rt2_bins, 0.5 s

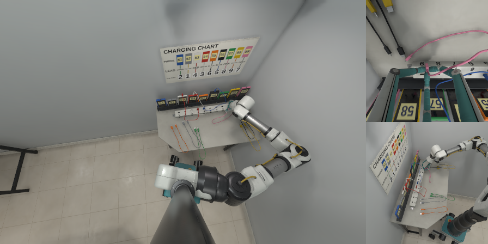R 618 -264 55, 34 12 -93, 14 97 18, 5, tips 0 -10 198, 8 5 199, -6 3 197. Base. Camera 37 2 1080, 35 8 -93, 20 -98 -1

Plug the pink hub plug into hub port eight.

0 127 128 129 136 108 129 255 128 128 128 128 128 128 128 128 128 128 128 128
